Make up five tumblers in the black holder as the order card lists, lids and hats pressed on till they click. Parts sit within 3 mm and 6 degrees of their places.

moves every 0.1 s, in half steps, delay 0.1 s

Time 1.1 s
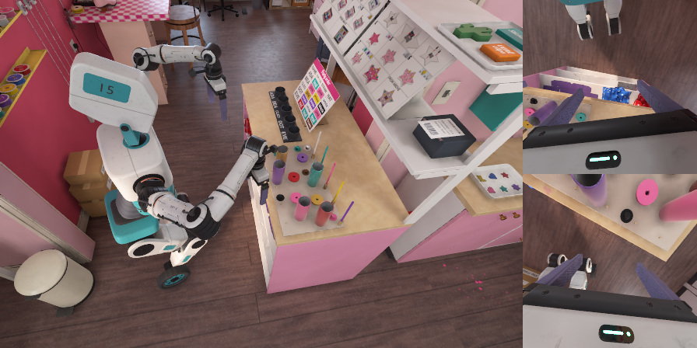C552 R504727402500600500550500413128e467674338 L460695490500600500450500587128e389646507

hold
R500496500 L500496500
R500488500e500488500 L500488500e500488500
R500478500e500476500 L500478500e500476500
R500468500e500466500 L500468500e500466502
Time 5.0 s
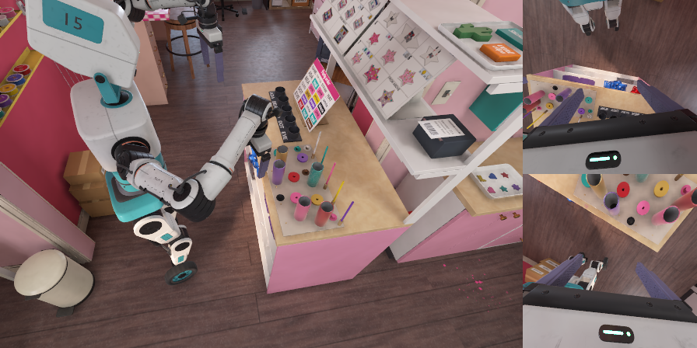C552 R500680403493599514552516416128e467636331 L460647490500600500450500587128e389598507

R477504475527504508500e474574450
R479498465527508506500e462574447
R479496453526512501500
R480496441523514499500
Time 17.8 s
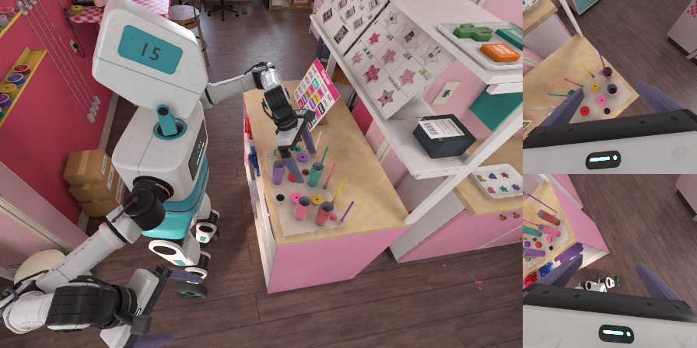C552 R465673281544589515460534415128e379663280 L548669389546587480461500408128e511638472

hold
hold
hold
hold
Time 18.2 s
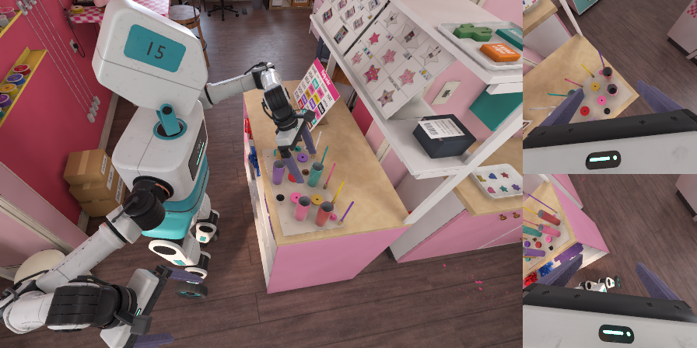C552 R465673281544589515460534415128e379663280 L548669389546587480461500408128e511638472

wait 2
L512520519500496500460
L525540537501492498460
L535554551499486497460
L538560557499480497500
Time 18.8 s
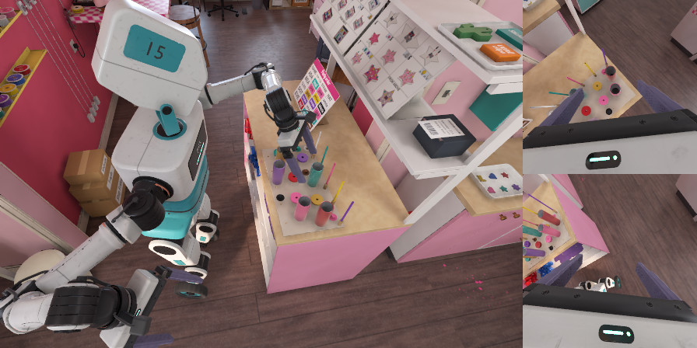C552 R465673281544589515460534415128e379663279 L551673393547586482464501407128e511641476

L539564560499478497463
L539564560500478496500
L539564560500478496500
L539564560499478497500
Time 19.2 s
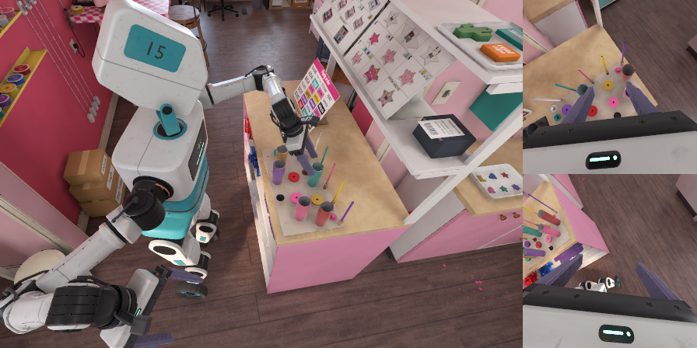C552 R465673281544589515460534415128e379663280 L559687406552585490479501402077e510649485

L539562560499478497500
L539562560499478495500
L539564560499478495500
L537562559500480496500
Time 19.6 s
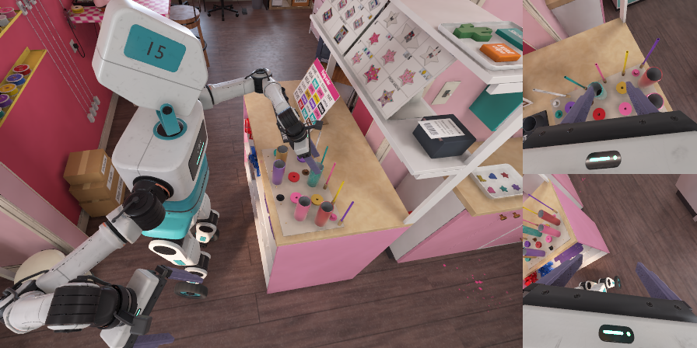C552 R465673281544589515460534415128e379663280 L568701420555583498496500400077e508657492

L531552550500482496500
L525538537499486497500
L514520520
L503506506500498500500
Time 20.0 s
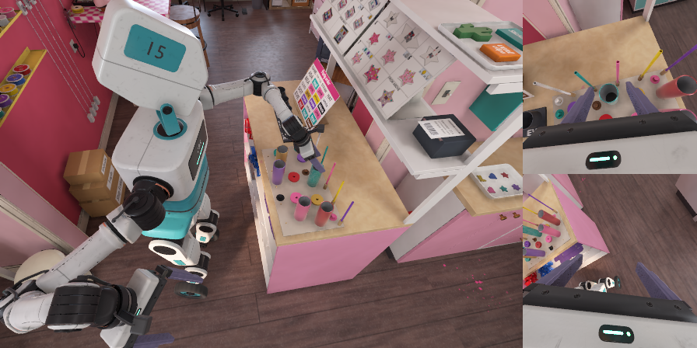C552 R465673281544589515460534415128e379663280 L575713431557582505510500400077e507663496

hold
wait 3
L499498497
hold
hold
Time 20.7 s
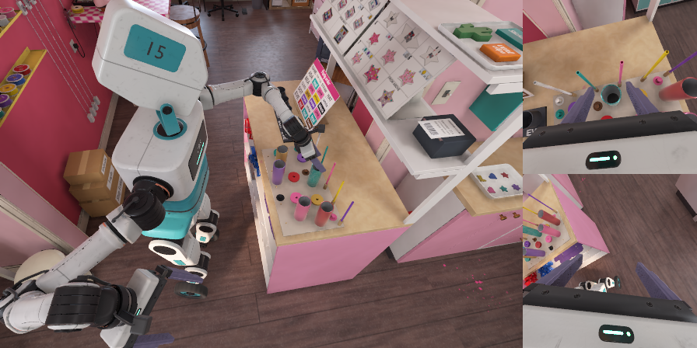C552 R465673281544589515460534415128e379663280 L575714432557582506510500401077e506663496

hold
L500518500
L500538500
L500542500
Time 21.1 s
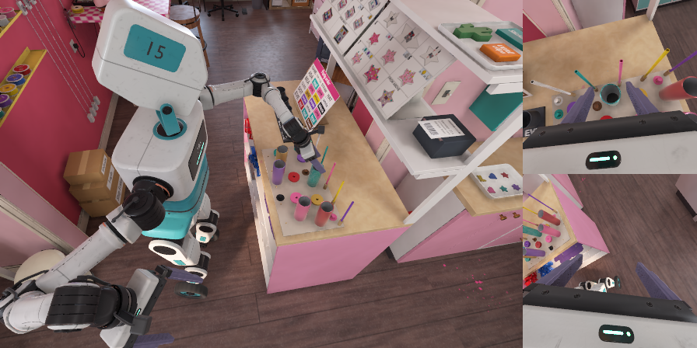C552 R465673281544589515460534415128e379663280 L575716432557582506510500401077e507664496

L500538500
L500526500
L500516500
L500508500
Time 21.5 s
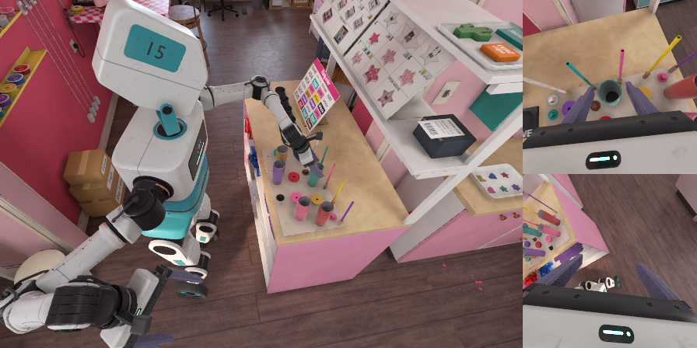C552 R465673281544589515460534415128e379663279 L575723432557582506511500401077e506668496

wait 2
L500500500500500500460
L500500500500500500460
L500500500500500500460
L500498500500500500460
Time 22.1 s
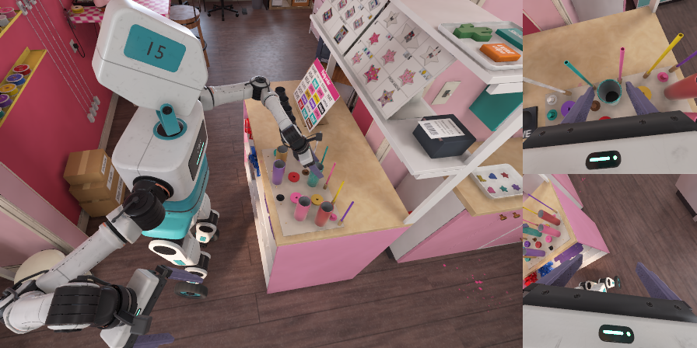C552 R465673281544589515460534415128e379663280 L575724432557582506510500401066e506668496

L500500500500500500490
L500500500500500500490
L500496500500500500490e502492497
L499478506500498500500e500480504
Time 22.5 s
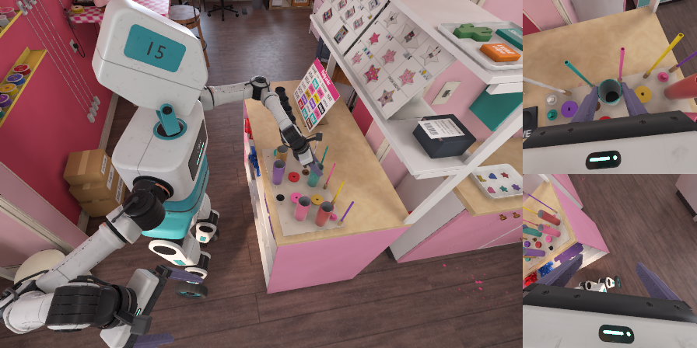C552 R465673281544589515460534415128e379663280 L575724432557582506511500401053e506668496

L497456517500496500500
L489446542500490500500
L484442567500484500500
L480456586500482500500
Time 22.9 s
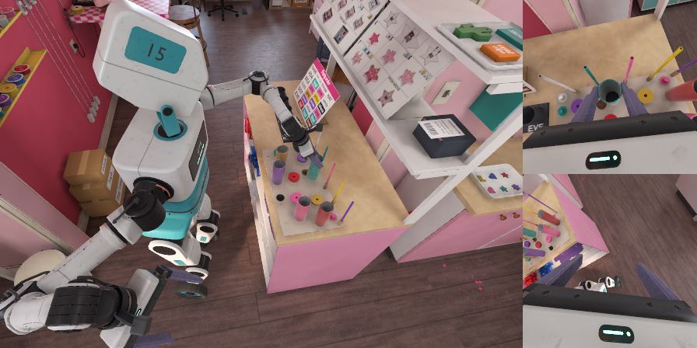C552 R465673281544589515460534415128e380663279 L574715438557582509516500401053e505663499

L479470596500482500500
L477484600502484501500
L477490600502484501500
L477496600500484500500
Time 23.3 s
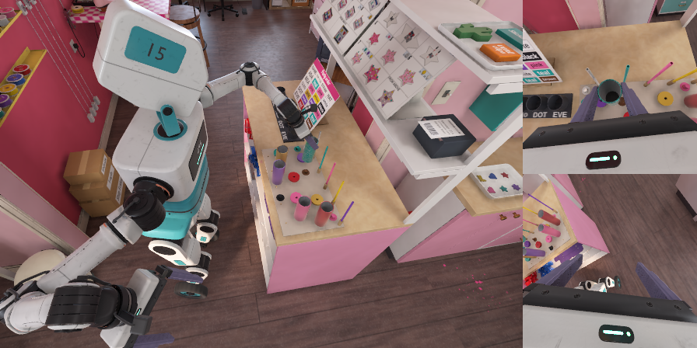C552 R465673281544589515460534415128e380663279 L569709460555582516529500404053e496661512

L477498600500484500500e441496554
L477498600502486501500e439494550
L478500601502486501500e436498546
L477500603500484500500
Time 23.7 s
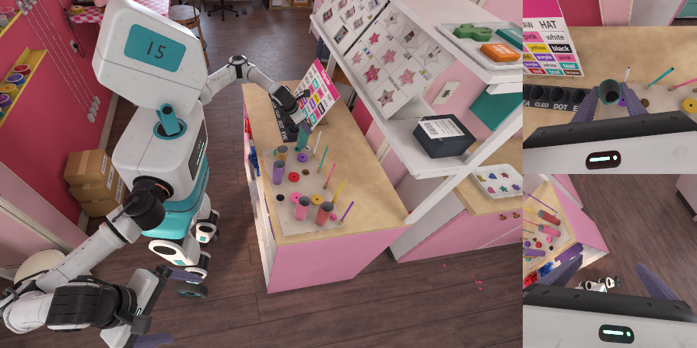C552 R465673281544589515460534415128e380662279 L563708482553582522539500408053e482661524

L478498601500484500500
L478498601502484501500
L480496602502486501500
L481496600500486500500
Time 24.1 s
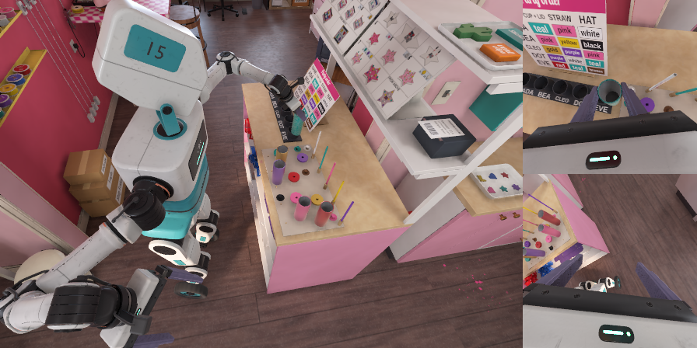C552 R465673281544589515460534415128e380663279 L558708505549582529550500413053e468661532

L479496599500488500500
L479496599503488499500
L479498599501490498500
L478498601500490500500
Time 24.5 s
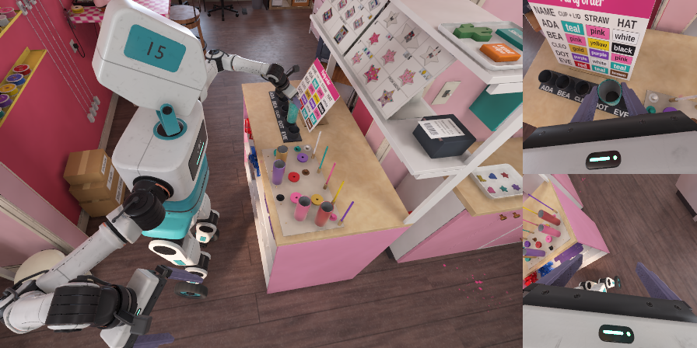C552 R465673281544589515460534415128e380663279 L554708527547582533558500418053e456661536

L478498601500492500500
L479498599503492499500
L478498598503492499500
L478500598500494500500
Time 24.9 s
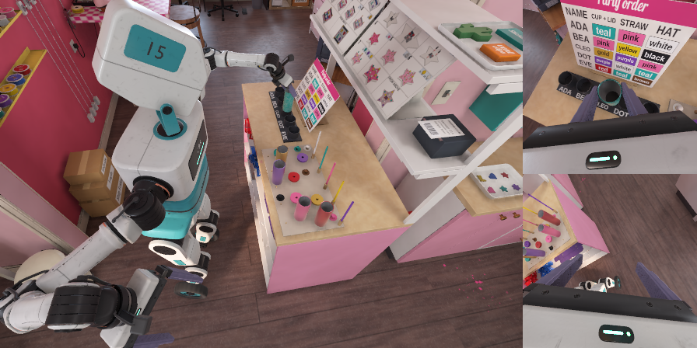C552 R465673281544589515460534415128e380663279 L549708550545582536563500422053e446661538

L479500599500494500500
L478500598500494500500
L478500594501494498500
L480498581
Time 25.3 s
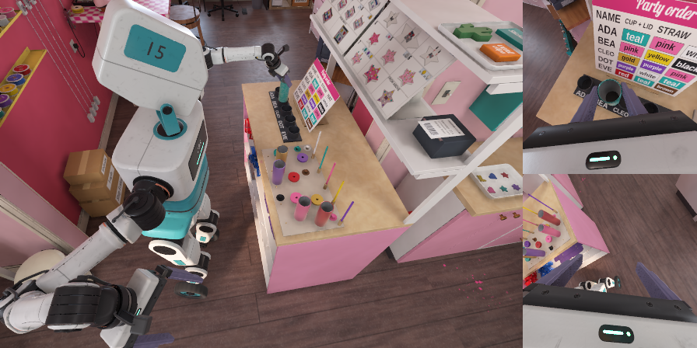C552 R465673281544589515460534415128e380663279 L543708572543582537566500425053e441660538

L484498563502496501500e501506503
L492498534e503506502
Le499502502
hold
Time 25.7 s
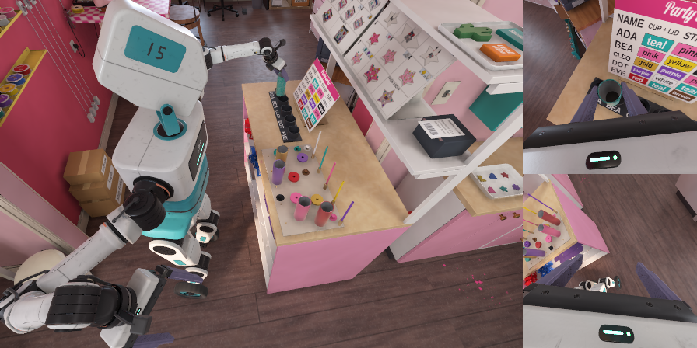C552 R465673281544589515460534415128e380663279 L541708583542582539568500426053e440661538

hold
L503504534
L506508566
L504510572
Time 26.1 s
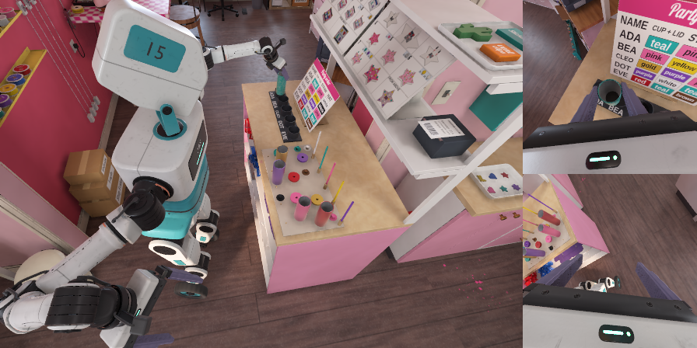C552 R465673281544589515460534415128e380663279 L541709588542582539568501426053e441661538

L504508565501500498500
L502506548
L502510529
L502522513
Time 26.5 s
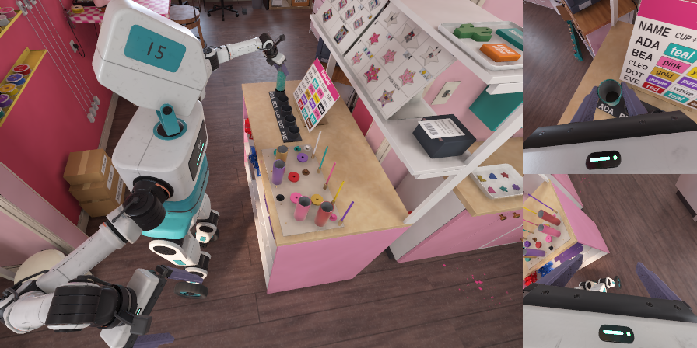C552 R465673281544589515460534415128e380663279 L542711600542582539567500426053e447661537

L500536504
L499544502
L499548502
L500538500
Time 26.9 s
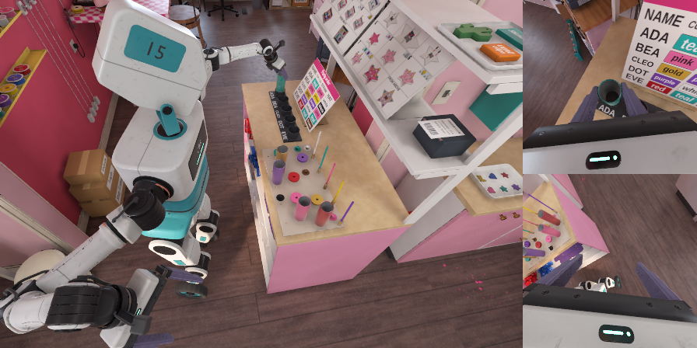C552 R465673281544589515460534415128e380663279 L542719602542582539568500426053e448662537

L501524498
L499510497
hold
hold
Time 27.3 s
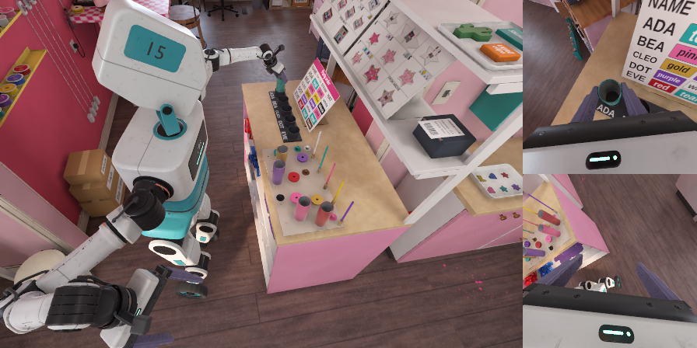C552 R465673281544589515460534415128e380663279 L542724602542582539568500426053e449662537

hold
L500502500499500502523
hold
hold
hold
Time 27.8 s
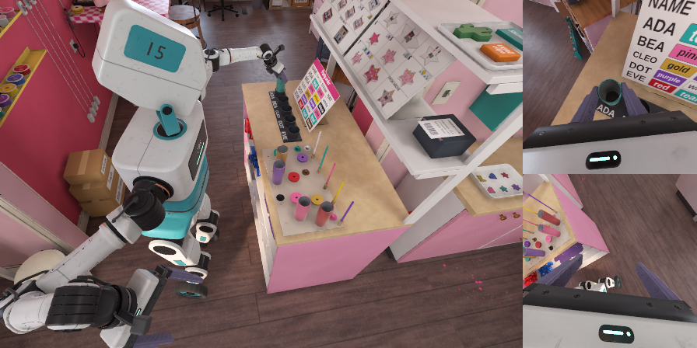C552 R465673281544589515460534415128e380663279 L542724602542582539568500426059e449662537

hold
hold
L494486494
L482462483500502500500
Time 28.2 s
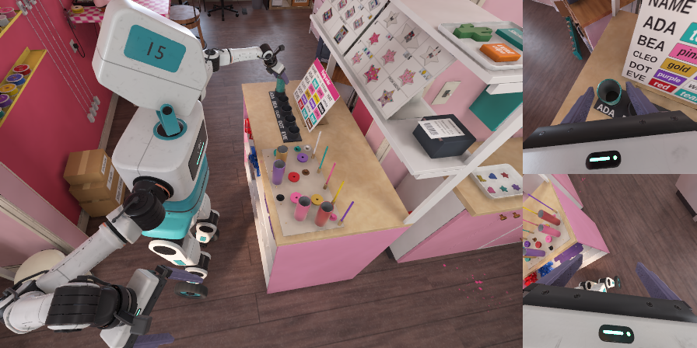C552 R465673281544589515460534415128e380663279 L541724601542582539568500426076e449662537

L472446465500506500500
L469444442500510500500e437496505
L475454423500512500500e438500503
L486468409498512499500e449500500
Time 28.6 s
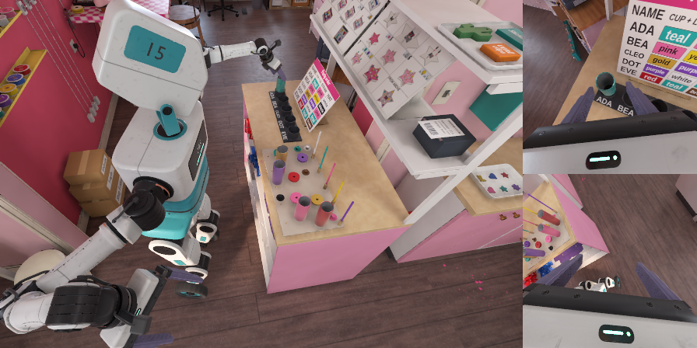C552 R465673281544589515460534415128e380663279 L536712591544582537564501423076e438661538

L497484399497512501500e466500499
L506494395499512502500e480500498
L513500394499512502500e491500499
L515504395497512501500
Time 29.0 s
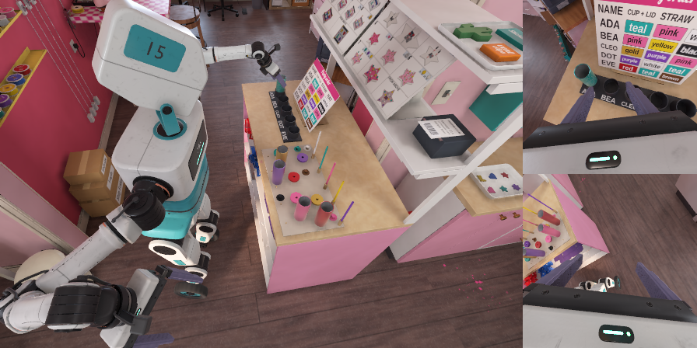C552 R465673281544589515460534415128e379663279 L536709569547582533556501417076e430661538

L515504395497512501500
L515506395497510501500
L516506396500510500500
L516506396500510500500
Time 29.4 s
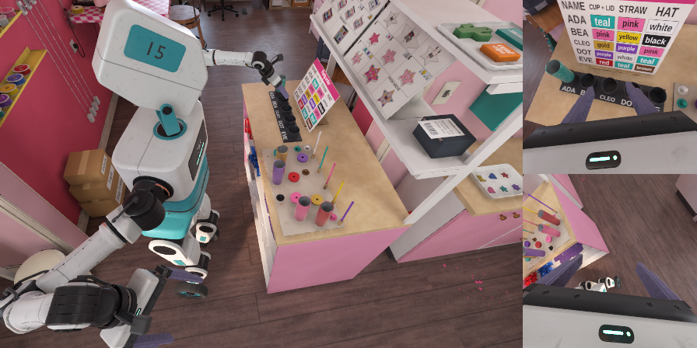C552 R465673281544589515460534415128e380663279 L539710546550582529550500413076e431660538

L516504396497510501500
L515504398499508502500
L515504398500508500500
L515502395500510500500
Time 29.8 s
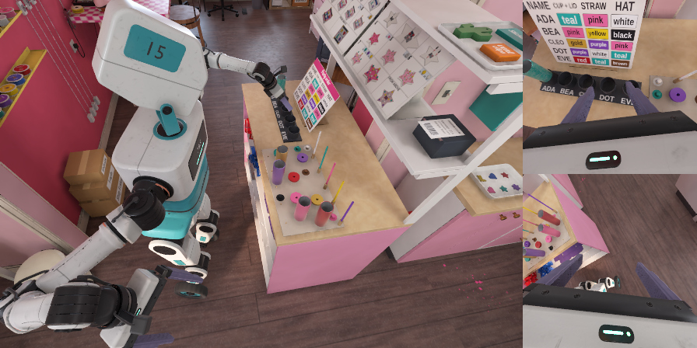C552 R465673281544589515460534415128e380663279 L543711523552582526544501410076e439660538

L512502396497510501500
L514502397497508501500
L514500397500508500500e577502483
Re495496501 L512500396500508500500e581498476
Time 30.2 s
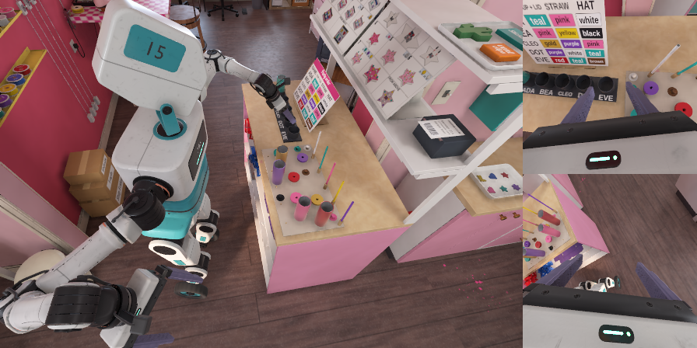C552 R465673281544589515460534415128e380663279 L546711500553582522538500407076e453662536

Re497498501 L509500397500506500500e584498470
L509498397500506500500e588502464
L509498397500508500500e588502456
L509498397500508500500e585500450
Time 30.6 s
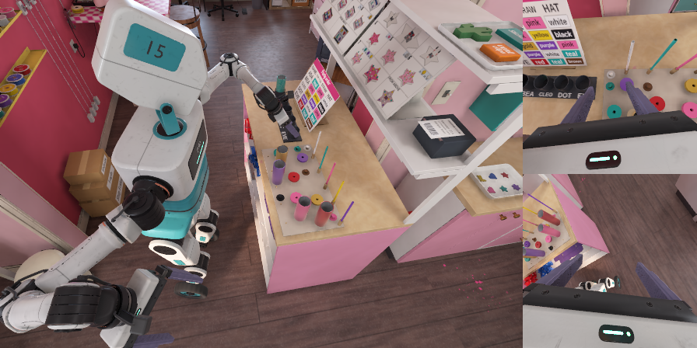C552 R465673281544589515460534415128e379662280 L549711477554582519533500406076e472662530

L509498397499508502500e583498442
L509498397499508502500e577498436
L509500397498508499500e569498429
L509500397498508499500
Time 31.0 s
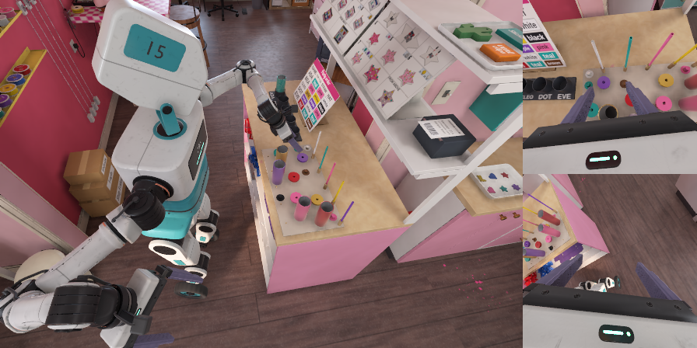C552 R465673281544589515460534415128e379662280 L551710453555582516527500404076e491661517

L508500396500510500500
L508500396500510500500
L508502396500510500500
L508504398500510500500
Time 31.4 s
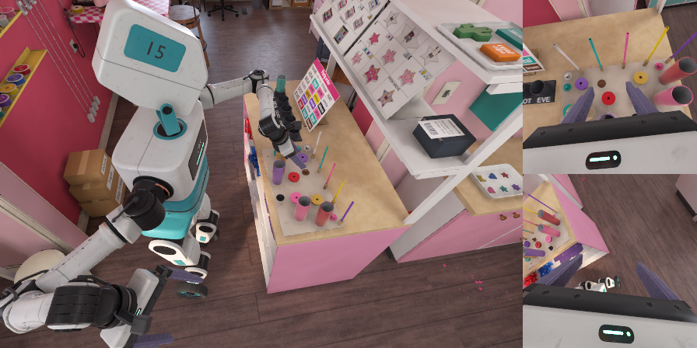C552 R465673281544589515460534415128e379662280 L553710430556582512521500402076e505661499

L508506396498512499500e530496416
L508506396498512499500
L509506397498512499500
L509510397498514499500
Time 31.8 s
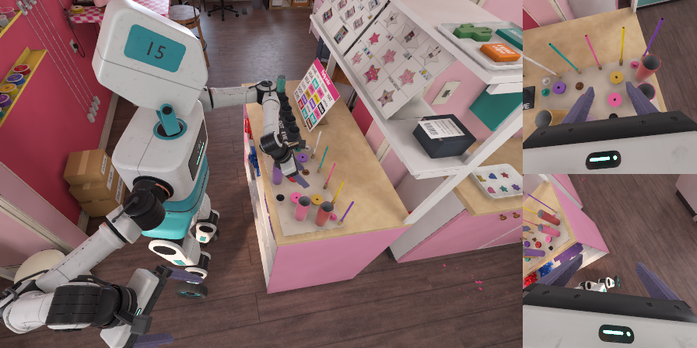C552 R465673281544589515460534415128e379662280 L555712407556582508513501401076e513661479

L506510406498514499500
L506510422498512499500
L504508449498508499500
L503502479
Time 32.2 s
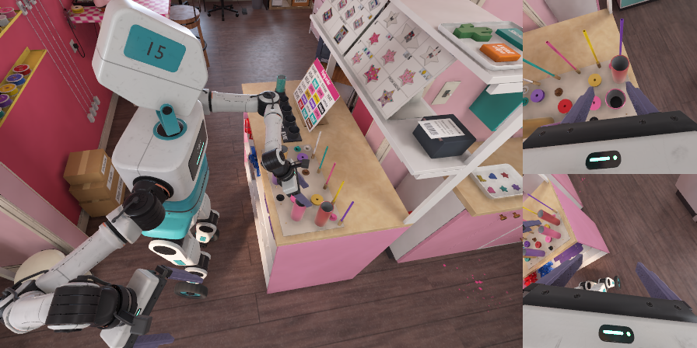C552 R465673281544589515460534415128e379662280 L557714388557582503504500400076e515662462

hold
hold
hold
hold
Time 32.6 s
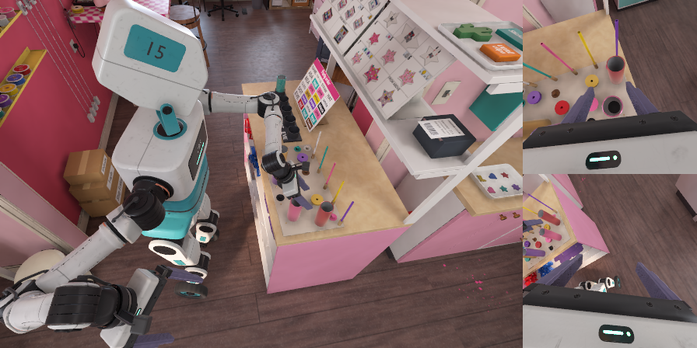C552 R465673281544589515460534415128e379662280 L557714386557582502503500400076e515662460

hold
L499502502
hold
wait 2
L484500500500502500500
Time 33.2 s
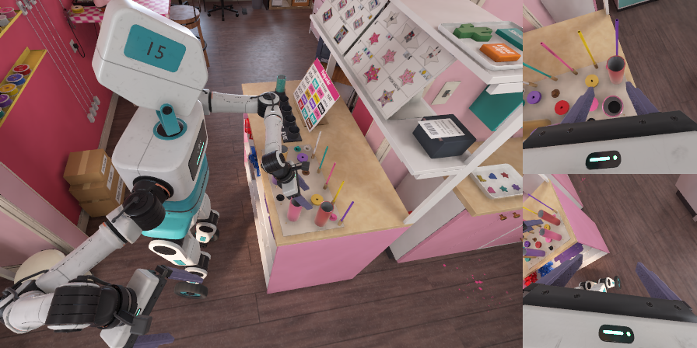C552 R465673281544589515460534415128e379662280 L557714387557582502503500400076e515663461

L468500500500504500500
L466498499500504500500
L470498499502504501500
L482500499
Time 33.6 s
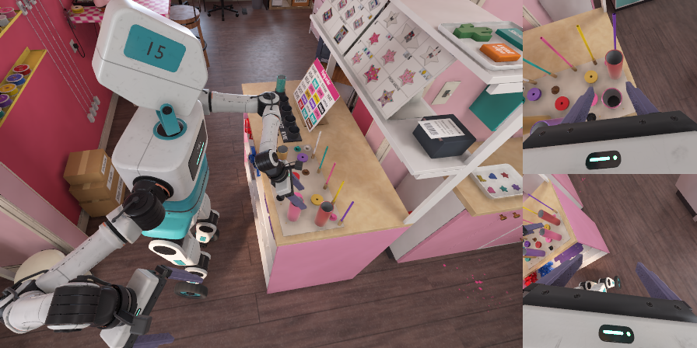C552 R465673281544589515460534415128e379662280 L551714386557582500501500400076e515663461

hold
L500500500500500500500
hold
L500504500
L500518500
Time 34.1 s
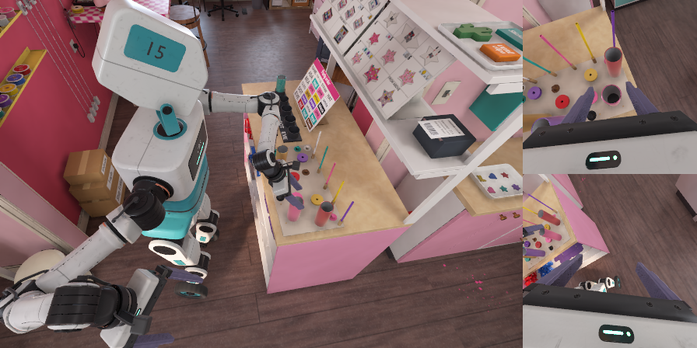C552 R465673281544589515460534415128e379662280 L549714386557582500500500400076e515663461

L500534500
L500540500
L500536500
L500526500
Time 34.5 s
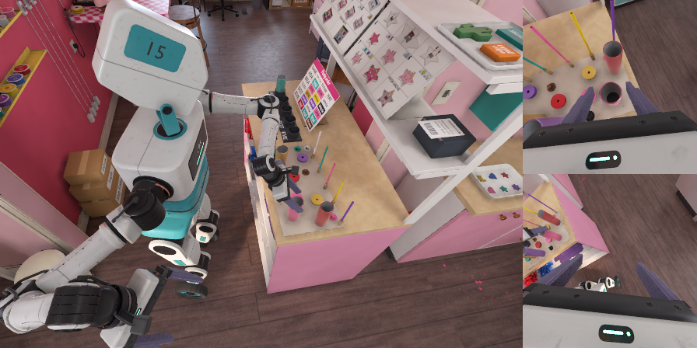C552 R465673281544589515460534415128e379662280 L550721386557582500500500400076e515666461

L500516500
L500508500
hold
hold
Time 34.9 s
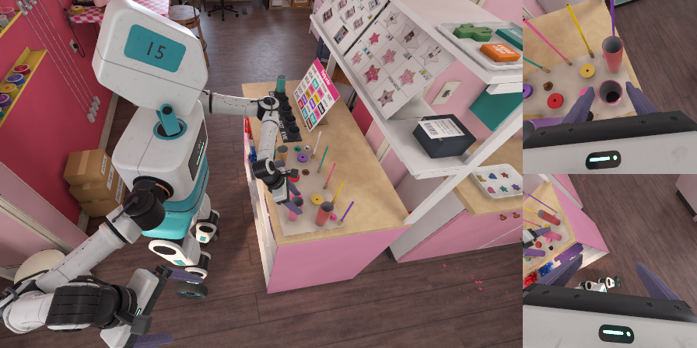C552 R465673281544589515460534415128e379662280 L550724386557582500500500400076e515668461

L498500499500500500460
L498500499500500500460
L500500500500500500460
hold
L500500500500500500460
L500500500500500500460
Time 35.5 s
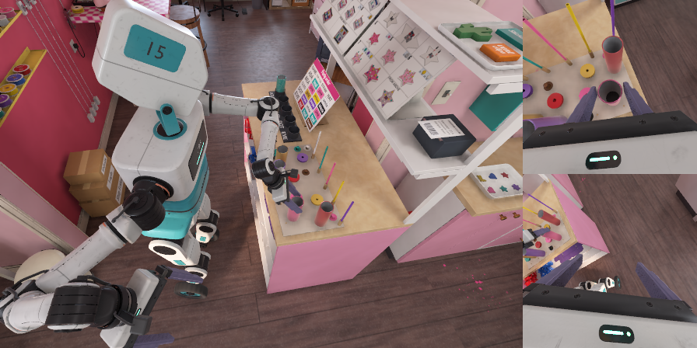C552 R465673281544589515460534415128e379662280 L549724386557582500500500400054e515668461

L500500500500500500490
L500500500500500500490
L500490504500500500490
L503474511
L508458530
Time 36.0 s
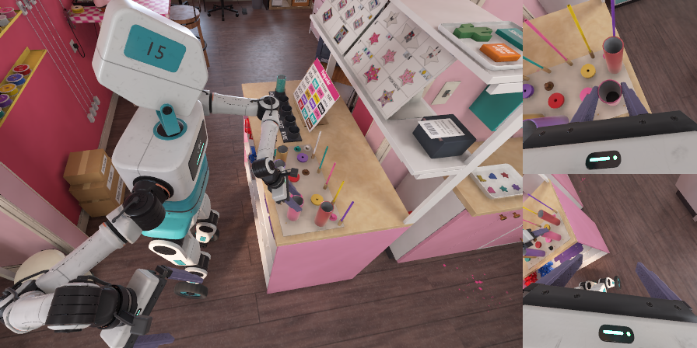C552 R465673281544589515460534415128e379662280 L549723387557582500500500400054e515668462

L511450560500496500500
L513454584500492500500
L515464597500490500500e488478584
L514476603500488500500e480482586
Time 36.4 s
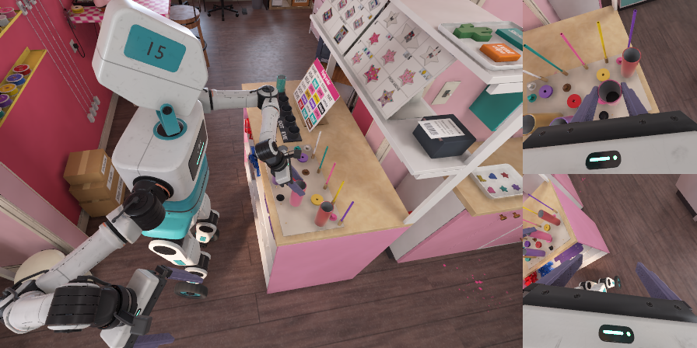C552 R465673281544589515460534415128e379662280 L552713402557582502503500400054e514663473

L512482607500486500500
L512488607502484501500
L511492608502484501500
L510494610502484501500
